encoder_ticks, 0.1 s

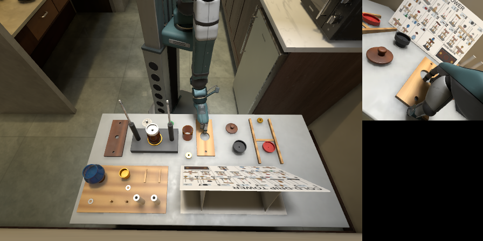R joints 60 53 129 -39 11, 297 -368 14, 10 4 -99, 37 -93 0, 47, tips 15 4 124, 15 88 125, 6 43 67. Torso joints 637. Base. Camera 363 -830 787, -20 49 -85, 93 38 -1
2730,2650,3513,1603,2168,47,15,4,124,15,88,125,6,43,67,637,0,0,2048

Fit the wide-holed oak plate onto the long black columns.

2730,2612,3533,1621,2169,33,16,33,122,17,60,123,6,43,65,637,0,0,2048
